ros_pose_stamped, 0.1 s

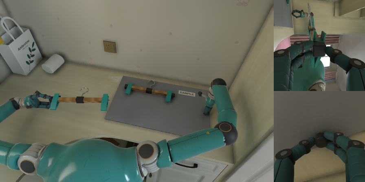R 486 -583 35, 0 0 -100, 86 -51 0, 16, tips 0 -15 146, 12 17 147, -12 19 147. L 414 310 178, 0 -97 24, 0 24 97, 21, tips 0 19 145, 12 -19 146, -12 -19 146. Base. Camera -222 -209 987, 67 5 -74, 6 -100 -1
right_pose: {position: {x: 0.4860, y: -0.5826, z: 0.0347}, orientation: {x: 0.870, y: 0.493, z: 0.000, w: 0.001}}
right_gripper: {position: 0.0161}
right_thumb: {thumb_x: 0.0000, thumb_y: -0.0152, thumb_z: 0.1455}
right_index: {index_x: 0.0115, index_y: 0.0171, index_z: 0.1468}
right_middle: {middle_x: -0.0115, middle_y: 0.0190, middle_z: 0.1467}
left_pose: {position: {x: 0.4137, y: 0.3101, z: 0.1776}, orientation: {x: 0.617, y: 0.000, z: 0.002, w: 0.787}}
left_gripper: {position: 0.0205}
left_thumb: {thumb_x: 0.0000, thumb_y: 0.0188, thumb_z: 0.1450}
left_index: {index_x: 0.0115, index_y: -0.0187, index_z: 0.1460}
left_middle: {middle_x: -0.0115, middle_y: -0.0189, middle_z: 0.1462}
base: {forward: 0.0000, left: 0.0000, turn_left: 0.000}

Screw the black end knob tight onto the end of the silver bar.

right_pose: {position: {x: 0.4858, y: -0.5762, z: 0.0557}, orientation: {x: 0.854, y: 0.519, z: 0.008, w: -0.009}}
right_gripper: {position: 0.0000}
right_thumb: {thumb_x: 0.0000, thumb_y: 0.0031, thumb_z: 0.1369}
right_index: {index_x: 0.0115, index_y: 0.0043, index_z: 0.1421}
right_middle: {middle_x: -0.0115, middle_y: 0.0048, middle_z: 0.1418}
left_pose: {position: {x: 0.4133, y: 0.3100, z: 0.1786}, orientation: {x: 0.613, y: 0.000, z: 0.002, w: 0.790}}
left_gripper: {position: 0.0053}
left_thumb: {thumb_x: 0.0000, thumb_y: -0.0082, thumb_z: 0.1306}
left_index: {index_x: 0.0115, index_y: -0.0004, index_z: 0.1398}
left_middle: {middle_x: -0.0115, middle_y: -0.0019, middle_z: 0.1406}
base: {forward: -0.0001, left: -0.0001, turn_left: 0.000}
